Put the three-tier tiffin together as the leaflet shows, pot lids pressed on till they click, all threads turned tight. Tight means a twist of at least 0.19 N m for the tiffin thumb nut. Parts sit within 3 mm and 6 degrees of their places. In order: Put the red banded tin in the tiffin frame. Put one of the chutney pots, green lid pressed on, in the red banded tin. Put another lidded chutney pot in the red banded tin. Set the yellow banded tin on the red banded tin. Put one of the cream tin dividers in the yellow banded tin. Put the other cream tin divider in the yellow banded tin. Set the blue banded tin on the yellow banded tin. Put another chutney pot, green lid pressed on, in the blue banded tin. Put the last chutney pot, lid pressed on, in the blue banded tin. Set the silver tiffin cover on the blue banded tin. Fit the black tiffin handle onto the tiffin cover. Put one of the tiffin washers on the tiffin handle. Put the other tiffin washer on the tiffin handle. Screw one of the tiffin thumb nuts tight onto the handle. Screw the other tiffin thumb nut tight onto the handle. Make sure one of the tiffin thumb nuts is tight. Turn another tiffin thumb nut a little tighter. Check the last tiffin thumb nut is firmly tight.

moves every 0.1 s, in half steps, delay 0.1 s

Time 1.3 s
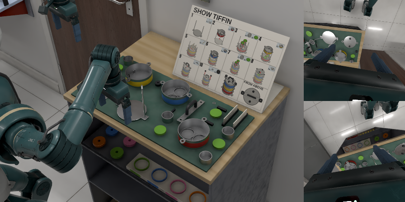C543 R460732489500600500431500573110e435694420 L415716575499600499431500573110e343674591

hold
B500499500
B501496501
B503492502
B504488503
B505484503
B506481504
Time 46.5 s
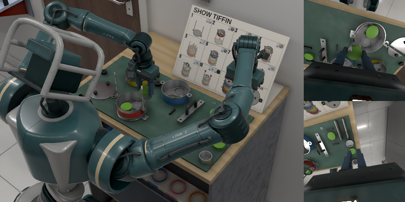C543 R562748514501600501577500436016e539700442 L477767553500600500423500564043e407693574

L455526530e458508522
L478546514
L491546505
L498530501
L500514500
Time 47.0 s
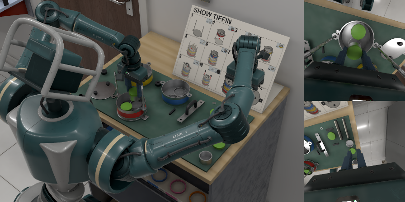C543 R562748514501600501577500436016e539700442 L470776558499600500423499564043e402697578

hold
L500500500
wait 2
L500510500
L500522500
L500532500
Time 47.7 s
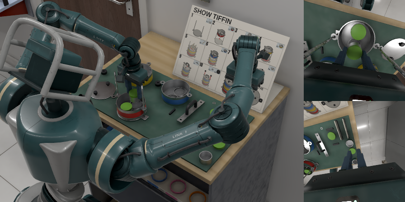C543 R562748514501600501577500436016e539700442 L470778558499600500423499564043e402698578

L500534500499498498500
L499526498
L500516500
hold
hold
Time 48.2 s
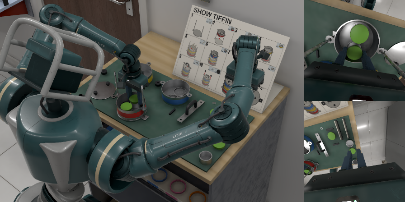C543 R562748514501600501577500436016e539700442 L470784558499600499422500563043e404701579

L500500500
hold
hold
L500500500500500500510
L500500500500500500506
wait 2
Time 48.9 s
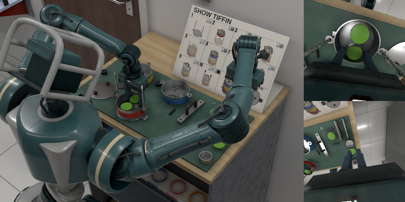C543 R562748514501600501577500436016e539700442 L470784558500600499422500563049e404701579

hold
hold
R498512510502500499500 L500488500
R497526524503500497500 L500472500
R495546541505500496500 L501452502e489474491
R492564556508500494500 L504440507
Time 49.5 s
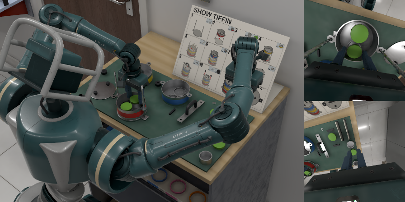C543 R562752517502600502577500436016e540702445 L470780558500600499422500563049e402698578

R490574563509500492500 L515448527
R490574563509500492500e502518540 L525470545500500500472
R492568559509500492500e500516537 L526504549
R494558549509500492500 L521532540501502502500
R496540535507500496500 L511550522
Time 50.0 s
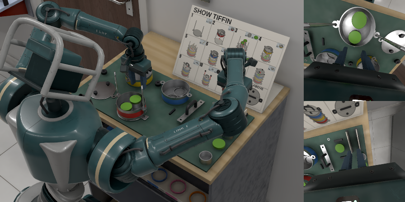C543 R559772535509599511577500436016e540707456 L475774568499600499423500564029e404699579

R497524521504500499500 L505554506
R498510510 L500542500
L500526500
L500512500
hold
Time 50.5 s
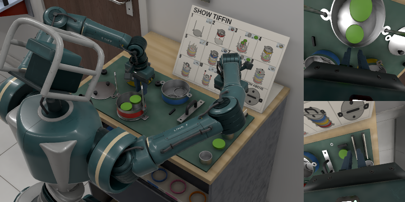C543 R558776538509599513577501436016e540709458 L476784568499600500423500564021e406704580

hold
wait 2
L500510500
L500522500e504502499
L500534500
L502538499
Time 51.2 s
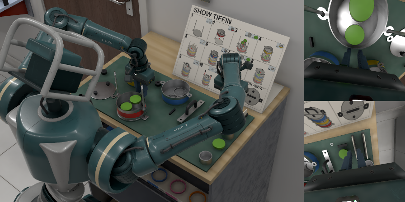C543 R558776538509599513577501436016e540709458 L475788569499600500423499564021e407705580

L500534500
L500522500
hold
hold
L500502500500500500479
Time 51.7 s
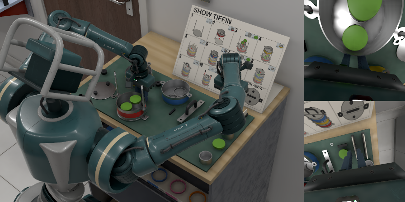C543 R558776538509599513577501436016e540709458 L475793568499600500423499564021e408708581

hold
hold
hold
hold
hold
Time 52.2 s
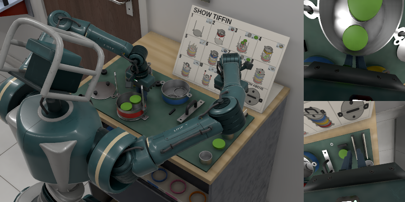C543 R558776538509599513577501436016e540709458 L476793568499600500423500564010e408708581

L500488500
L500474503
L510472518
L517484535
L521506543
L521522543
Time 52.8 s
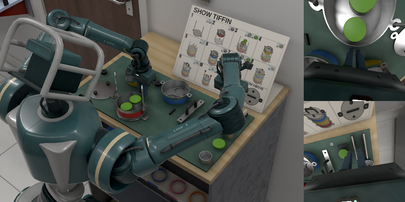C543 R558776538509599513577501436016e540709458 L478789575499600500423500564010e408708581

L513522528
L506518513
hold
hold
hold
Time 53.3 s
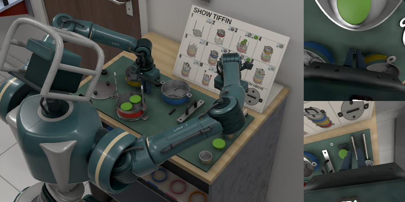C543 R558776538509599513577501436016e540709458 L480793579499600500423499564010e410712581

L498500501500500500511
hold
hold
hold
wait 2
L500488500
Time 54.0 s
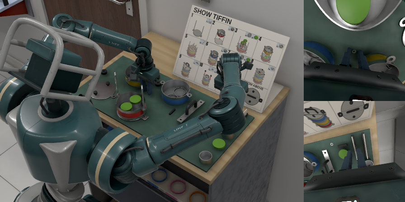C543 R558776538509599513577501436016e540709458 L480793579499600500423499564021e410712581

L500472500
L500452500e492472494
L500438503500498500500e491466492
L502440514500494500500e492474494
L505448527500490500500
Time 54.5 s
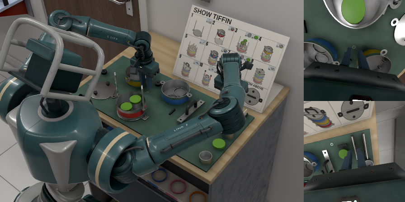C543 R558776537509599513577501436016e540709458 L480780580499600500422500562021e408705580

L508456538500484500500
L508462543500482500500
L507472536500484500500
L504482523500490500500
L503492510
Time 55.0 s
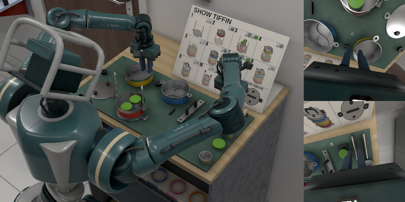C543 R558776538509599513577501436016e540709458 L482771590499600500414500551021e409704579

hold
hold
hold
hold
L503510503
L504522507
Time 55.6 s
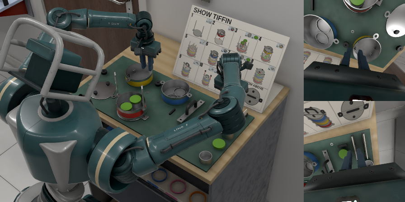C543 R558776538509599513577501436016e540709458 L482772590499600500414500551021e409704579

L508540512
L509552514
L506556510
L502548506
L501534502
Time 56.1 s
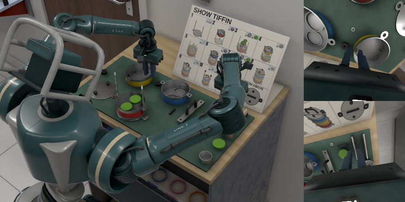C543 R558776538509599513577501436016e540709458 L484785593499600500414500551021e412712580

L500520500e504504499
L500510500
L500502500
hold
L500500500500500500479
L500500500
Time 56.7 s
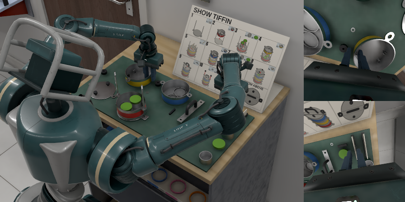C543 R558776538509599513577501436016e540709458 L484787593499600500414500551021e413712580

hold
hold
hold
hold
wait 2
L500484500
